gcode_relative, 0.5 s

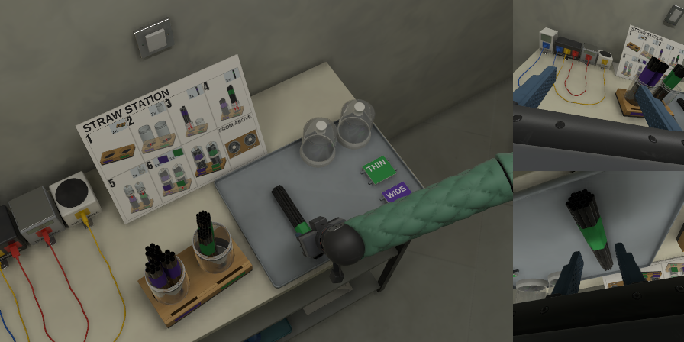R 765 -182 73, 54 -7 -84, 15 99 2, 45. L 656 419 245, 97 -19 -12, -18 -98 8, 110. Base. Camera 379 233 1407, 39 -27 -88, -59 -81 -2

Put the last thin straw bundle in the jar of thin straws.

T1 G91 G1 X-0.6 Y-1.9 Z-1.5 A-0.3 B0.1 C1.2 S44.8
